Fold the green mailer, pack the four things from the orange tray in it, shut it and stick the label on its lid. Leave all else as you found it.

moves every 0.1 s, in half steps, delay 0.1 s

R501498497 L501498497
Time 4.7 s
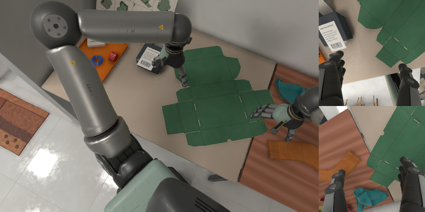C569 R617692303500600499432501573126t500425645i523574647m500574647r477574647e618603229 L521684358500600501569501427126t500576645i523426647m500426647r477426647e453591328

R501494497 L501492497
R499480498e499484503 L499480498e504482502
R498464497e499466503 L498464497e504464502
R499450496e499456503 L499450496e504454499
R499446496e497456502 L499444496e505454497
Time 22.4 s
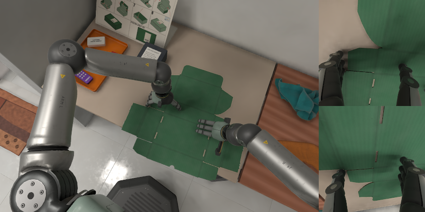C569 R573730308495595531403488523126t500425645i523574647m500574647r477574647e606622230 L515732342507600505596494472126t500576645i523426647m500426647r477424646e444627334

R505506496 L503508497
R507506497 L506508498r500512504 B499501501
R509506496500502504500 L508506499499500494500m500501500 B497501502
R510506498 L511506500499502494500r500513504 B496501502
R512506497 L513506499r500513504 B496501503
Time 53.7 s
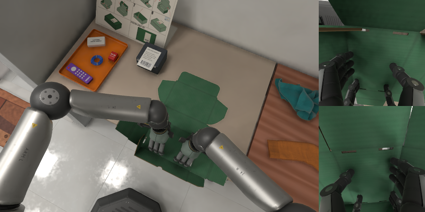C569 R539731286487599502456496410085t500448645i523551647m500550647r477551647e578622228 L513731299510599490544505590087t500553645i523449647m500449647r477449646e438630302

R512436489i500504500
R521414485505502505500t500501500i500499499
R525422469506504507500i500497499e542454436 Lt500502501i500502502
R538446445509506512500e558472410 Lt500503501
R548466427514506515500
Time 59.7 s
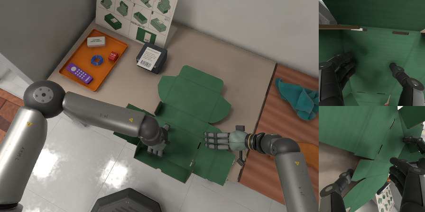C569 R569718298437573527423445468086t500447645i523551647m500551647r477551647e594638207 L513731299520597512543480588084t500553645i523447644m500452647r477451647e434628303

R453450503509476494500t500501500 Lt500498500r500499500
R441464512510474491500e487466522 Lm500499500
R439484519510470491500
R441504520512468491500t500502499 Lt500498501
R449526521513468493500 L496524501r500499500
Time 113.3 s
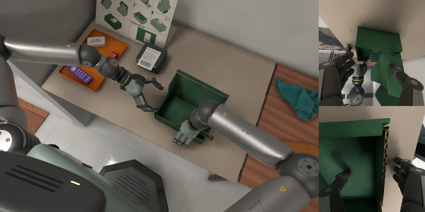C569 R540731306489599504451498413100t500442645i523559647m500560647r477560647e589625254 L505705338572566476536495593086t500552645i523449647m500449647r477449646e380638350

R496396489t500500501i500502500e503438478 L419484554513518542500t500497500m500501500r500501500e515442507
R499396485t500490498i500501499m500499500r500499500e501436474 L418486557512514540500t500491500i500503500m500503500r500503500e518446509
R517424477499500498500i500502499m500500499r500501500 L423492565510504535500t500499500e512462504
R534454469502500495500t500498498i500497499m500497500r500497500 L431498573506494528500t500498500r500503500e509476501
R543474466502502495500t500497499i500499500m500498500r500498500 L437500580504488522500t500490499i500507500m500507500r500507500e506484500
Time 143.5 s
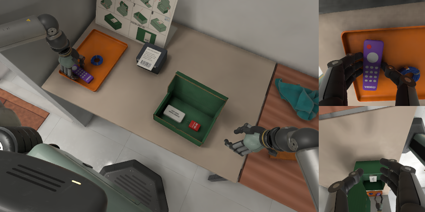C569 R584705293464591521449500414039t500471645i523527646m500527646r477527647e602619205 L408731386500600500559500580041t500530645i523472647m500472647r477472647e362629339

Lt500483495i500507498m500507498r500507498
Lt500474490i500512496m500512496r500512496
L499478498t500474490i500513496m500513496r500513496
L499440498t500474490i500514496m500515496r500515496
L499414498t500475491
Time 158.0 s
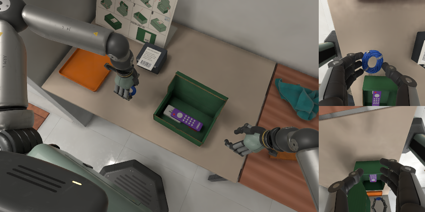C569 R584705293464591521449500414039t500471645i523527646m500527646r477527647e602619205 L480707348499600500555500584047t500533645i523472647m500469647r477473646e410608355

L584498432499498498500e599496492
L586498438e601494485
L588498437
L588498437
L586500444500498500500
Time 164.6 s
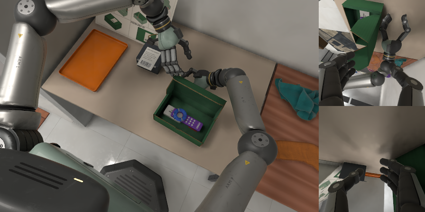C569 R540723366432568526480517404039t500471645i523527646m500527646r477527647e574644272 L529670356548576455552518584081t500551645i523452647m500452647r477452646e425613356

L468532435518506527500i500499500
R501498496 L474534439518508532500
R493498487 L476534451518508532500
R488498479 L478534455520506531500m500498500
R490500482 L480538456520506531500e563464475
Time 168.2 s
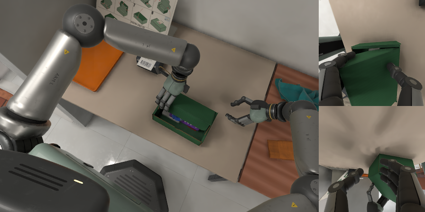C569 R589713323435571527472511405039t500471645i523527646m500527646r477528647e598630239 L521704338486598484565521573081t500546645i523453647m500447647r477452646e462603340

R441484447483516495500
R443490484490508497500 Lt500499500
R459496504496504499500 Lt500499500m500503500r500502500
R480500505
Lt500500501i500499500
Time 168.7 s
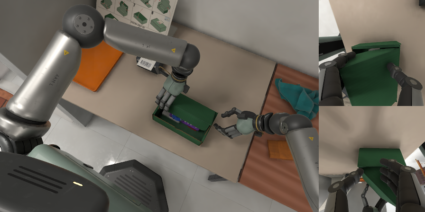C569 R575710312442577526460501408039t500471645i523528646m500527646r477528647e602628222 L521704338486598484565521573081t500546645i523454647m500448647r477452646e462603340

hold
hold
R491498505 L497500499496500501500t500498500i500501500
R483498512500498500500 L497500499495498504500m500504500r500503500
R483500512 L494510494503498497500
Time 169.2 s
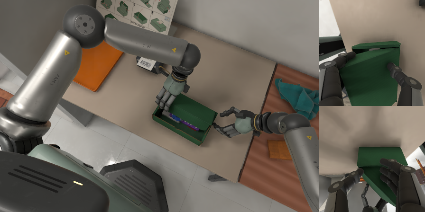C569 R574710313441577526460500408039t500471645i523528646m500527646r477528647e602628222 L521703338485597483564522573082t500547645i523453647m500448646r477452646e462603339

R491504505 L489524487517500483500t500497500
R494506502 L485532482525500476500
R496504501r500499499 L484534480527498474500
R505480496r500498499 L484528480519500481500
R518446490499500498500t500499500i500501500m500501500r500498499 L485518482509500490500
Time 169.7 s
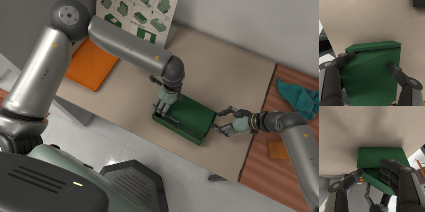C569 R573712314441577525461500408039t500471645i523528646m500527646r477529647e602629224 L519709335502600503566496575082t500548645i523454647m500448646r477452646e454603344

R512434492500504487500m500502500r500500499 L488508485t500494500i500502500m500505500r500505500
R492446501499506475500r500501500 Lt500492500m500506500
R472454510500508464500t500498500i500502500m500502500r500502500 Lt500490500i500502500r500506500
R462458518500510458500t500499500i500501500m500501500r500501501e491454516 Lt500488500i500503500m500506500
R456466520497510456500t500497500i500503500m500502500r500503500 L495504498t500487500m500507501r500506501
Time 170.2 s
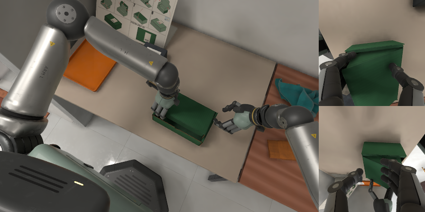C569 R572698314460587528457509410042t500469645i523529646m500529646r477529646e602621220 L518710334505600507565492575084t500551645i523455647m500449646r477453646e452603346

R448476521495510457500t500498500i500502500r500502500 Lt500486500i500503500r500506500
R436490523490508459500 L494504496496500501500m500507500r500506500
R426504524485508465500 Lt500489500i500501500m500505500r500504500
R443506518489504476500 Lt500492500m500504500r500503500
R473502507496502489500 Lt500494500i500499500m500502500r500502500
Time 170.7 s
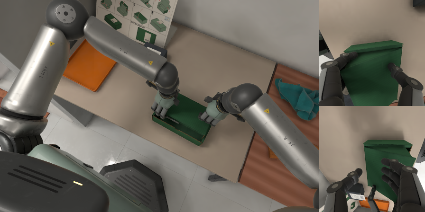C569 R558696320496598522455518412045t500468645i523531647m500531646r477531646e594609238 L518710334505600507565492575078t500548645i523458647m500452647r477456647e451603346

Lt500496500i500498500r500501500
Lm500501500
Lt500497501i500498500
Lr500501500
Lr500501500
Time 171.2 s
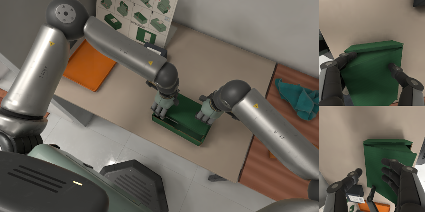C569 R557696320499598521455518413045t500468645i523531647m500531646r477531646e592608243 L518711333505600507565492575081t500549644i523456647m500451647r477455647e451603346

Lt500497500i500499500m500502500
hold
Lt500495500m500503500r500502500
R495506493 L497502497t500494500i500501500r500503500
R489522481498498501500 L493502492t500493501m500504500
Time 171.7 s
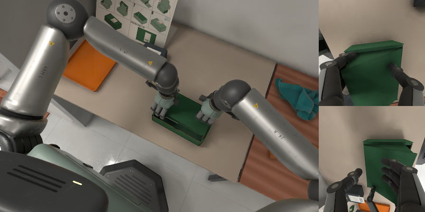C569 R557696320499598521455518413045t500468645i523531647m500531646r477531646e592608243 L518711333505600506565492575082t500549644i523455647m500450647r477454647e451603346

R486532473 L491502486t500494501
R488532477 L490500484t500495501i500499500r500501500
R490530482e503510501 L487494481t500498500i500496500m500502500r500498500
R491528486 L483486476t500499500m500501500r500497500
R492530490 L482476479498498501500t500501500i500496500r500497500
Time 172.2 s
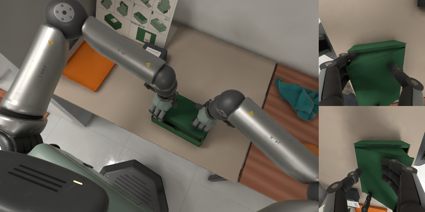C569 R554704315498598520456517412045t500468645i523529646m500531646r477531646e593611242 L516710330505600506565493575082t500550645i523454647m500450646r477453647e451603346

R493532492i500503501 L483468487
R495532493 L484466491t500501500
R496530495i500504501 L483466495
R497524497i500505501 L486472496e486480496
R497512497 L492486496
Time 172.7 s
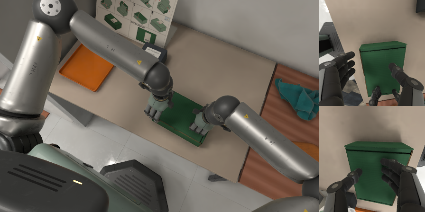C569 R553712314498598520456517412045t500468645i523529646m500531646r477531646e594615243 L512702327505600505565493576082t500550645i523451647m500451647r477451647e446598346

Ri500506502 L497496499
Ri500507502
Ri500508503
Ri500509503
Ri500510503
Ri500510503 L497498499
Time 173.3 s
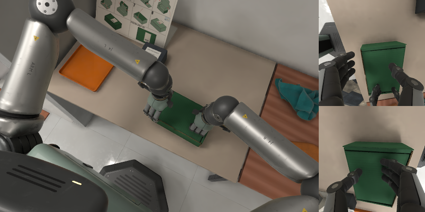C569 R553712314499598519456517412045t500468645i523528646m500531646r477531646e594616244 L511701327504600505565493576082t500550645i523451647m500451647r477451647e445597345

Ri500511503
L498498501
Ri500512503
hold
Ri500513503
R497498497e502498499 L499490498e500492500
R497484497i500513503e502482499 L499474498e500478500
R497466499i500512502e501468497 L497460499e500464500
R497448499i500500499e501458497 L497450497e497456499
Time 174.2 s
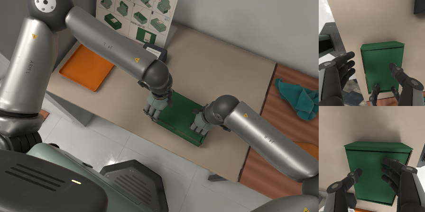C569 R553711314499598519456517412045t500468645i523537649m500531646r477531646e594614244 L511698327504600505565493576082t500550645i523451647m500451647r477451647e445594345

R497448499i500492498e501458497 L497450497e500458500
R497452499i500491498e500460500 L497454499e501460502
R500456500e499458503 L498458501e503460501
R500458500e499458503 L498460501e503460501
R497464499e499462504 L497464499e504464501
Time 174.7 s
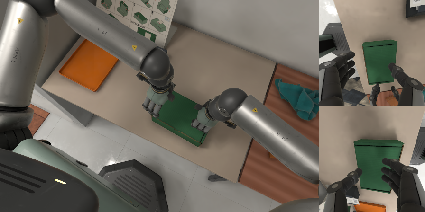C569 R553698314498598520456517412045t500468645i523533647m500531646r477531646e594602243 L511686327504600505565493576082t500550645i523451647m500451647r477451647e445582345

R497478499e499476504 L497478497e505476502
R497492499
hold
hold
hold
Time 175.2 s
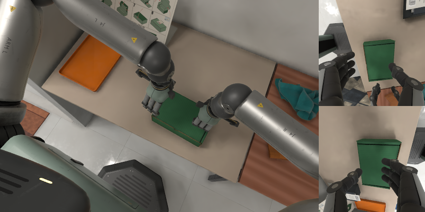C569 R553694314498598520456517412045t500468645i523532647m500531646r477531646e594596244 L511681327504600505565493576082t500550645i523451647m500451647r477451647e445577345

hold
R518502509499502496500t500498500i500501500m500502500r500502500 L491504512492484488500t500498500i500501500m500501500r500501500
R538510518498506494500 L485512524483466476500t500494500i500503500m500503500r500503500
R542514523497506492500t500497500i500503500m500503500r500503500 L480518533481458471500t500497500
R542512523497506492500t500498500i500501500m500502500r500502500 L478518533481458471500t500495500m500503500
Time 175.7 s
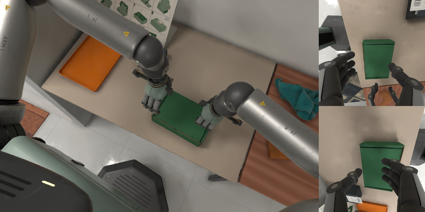C569 R558694315500598519455517413047t500467645i523532647m500532646r477532646e594597245 L510682329512599500555493584079t500549645i523452647m500452646r477452647e436580350

R543510521495506493500t500496500i500503500m500504500r500503500 L481514530479458471500t500486499i500507500m500508500r500507500
R545510518496508495500t500498500i500501500m500502500r500502500 L484514527479458471500t500500501i500503500m500503500r500503500
R547512519498508494500t500496500i500504500m500504500r500504500 L482516528481458471500t500500501i500503500m500503500r500503500e397554509
R543512519497506492500 L482516528481460471500t500502500i500501500m500501500r500501500e404552500
R526506512 L482516528481460471500t500498500
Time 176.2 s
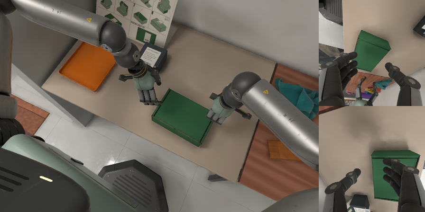C569 R570698322507598516450517415054t500463645i523535647m500535646r477535646e592598248 L506687338540591493516501599067t500543645i523457647m500458646r477457647e408595356

R508500504 L482518528479458471500t500492499i500503500m500503500r500503500
L483516525481460471500t500498500
L483514525481460471500t500495500i500503500m500503500r500503500
L483514523482460473500t500488498i500508499m500508499r500508499
L483516523479458471500t500498500i500503500m500503500r500503500
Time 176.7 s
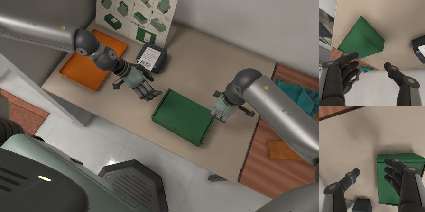C569 R574699324509598515449518416058t500461645i523537647m500537646r477538646e591599250 L502692346565576498481519596061t500539645i523460647m500460647r477460647e384610352

L485516524479458471500t500499500
L485516524481458471500i500502500m500502500r500502500
L485514522481460471500t500502500m500502500e469532479
L484512521481460471500t500500501i500502500r500502500e477530483
L485512522481458471500t500499500m500500501e487532488
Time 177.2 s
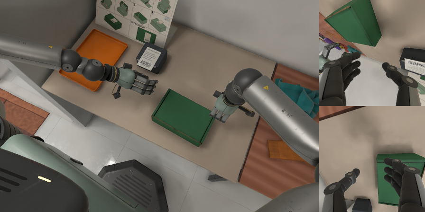C569 R574699324509598515449518416058t500461645i523537647m500537646r477538646e591599250 L497696353581557514454545577052t500535645i523465646m500465646r477465646e371621345

L484514521481458471500t500494499i500502500m500502500r500502500
L485512522481458471500t500499500i500501500m500501500r500501500
L485512522481458471500t500498500i500504500m500504500r500504500
L487512522481458471500t500495500i500503500m500503500r500503500
L486510520481458471500t500499500i500501500m500501500r500501500
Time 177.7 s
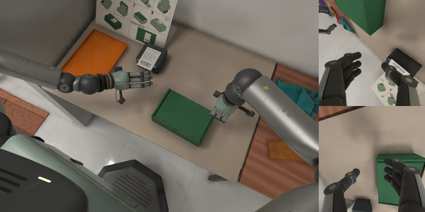C569 R574699324509598515449518416058t500461645i523537647m500537646r477538646e591599250 L493700360583540539445570546048t500533645i523467646m500467647r477467647e369631342

L486510520482458473500t500499500i500503500m500503500r500503500
L486512520481458471500t500495499
L486510520481458471500t500499500i500501500m500501500r500501500e540556500
L487512522481458471500t500497500i500503500m500503500r500503500e544556499
L489520523481458471500t500498500i500502500m500502500r500502500e547560496
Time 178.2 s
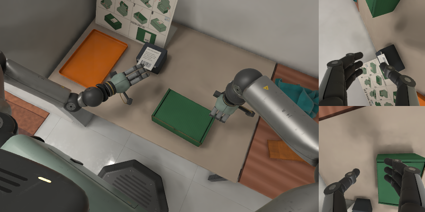C569 R574699324509598515449518416058t500461645i523537647m500537646r477538646e591599250 L489703367572528563456589511040t500528644i523471647m500471647r477470647e376644341

L492530526482460474500t500490498i500505499m500506499r500505499
L501546525488472483500t500498500i500502500m500502500r500502500
L507558521495486491500t500498501i500504500m500505500r500505500
L505540513t500496500i500503500m500503500r500503500
L501512504t500486495i500508498m500508498r500508498
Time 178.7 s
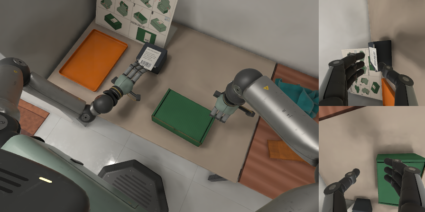C569 R574699324509598515449518416058t500461645i523537647m500537646r477538646e591599250 L487714374557524578474596489032t500524644i523474646m500475646r477475646e387659339

Lt500501500i500501500m500501500r500501500
Li500500501
hold
hold
L501498497t500502501
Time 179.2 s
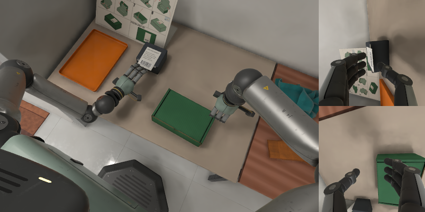C569 R574699324509598515449518416058t500461645i523537647m500537646r477538646e591599250 L487716375557524579475596489027t500522644i523477647m500478646r477478646e388660339

L501496497
hold
hold
hold
L508504516t500497500i500502500m500502500r500502500
L516506534t500497499i500502499m500501500r500501500e515490514
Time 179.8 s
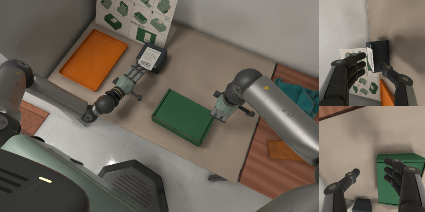C569 R574699324509598515449518416058t500461645i523537647m500537646r477538646e591599250 L488716375557524579474596489029t500525645i523477647m500478646r477478646e388660339

L520502539t500499500i500502500
L518500534r500499500
L509498520t500497499i500502500m500501500r500501500
Lt500499500i500501500
Lm500500501r500500501
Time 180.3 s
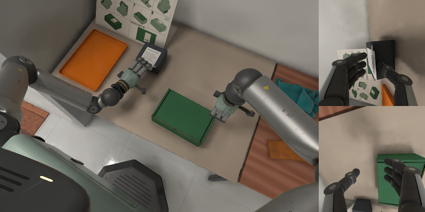C569 R574699324509598515449518416058t500461645i523537647m500537646r477538646e591599250 L492717384557524579475596489026t500522645i523480647m500479646r477478646e391658341

Lt500497499i500502499m500501500r500501500
Lt500498500i500503500m500502500r500502500
Lt500496500i500505500m500505500r500505500
Lt500497501m500505500r500505500
Lt500497501i500505500m500505500r500505500
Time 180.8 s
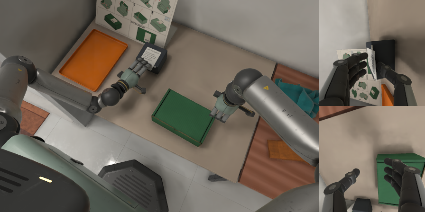C569 R574699324509598515449518416058t500461645i523537647m500537646r477538646e591599250 L492717383557524579474596489021t500520644i523483646m500481647r477481647e391658341

Lt500496500i500505500m500505500r500505500
Lt500495500i500505500m500505500r500505500
Lt500495500i500505500m500505500r500505500
Lt500495500i500505500m500505500r500505500
Lt500495500i500505500m500505500r500505500
